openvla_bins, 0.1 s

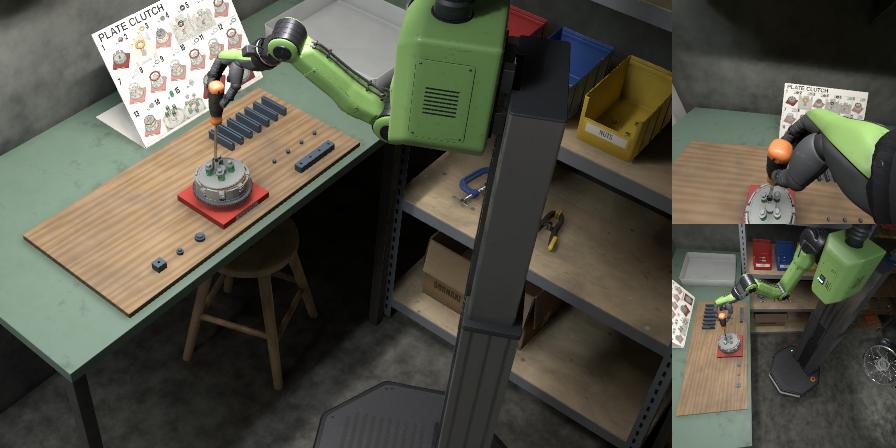R -248 -271 1969, -41 80 44, -57 -60 55, 22, tips 15 26 124, 24 64 126, 6 62 125, -10 43 56. Base. Camera 2317, 4 -73 -69

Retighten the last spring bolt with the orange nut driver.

128 127 127 128 128 126 19 128 128 128 128 128 128 128 128 128 128 128 128 128 128 128
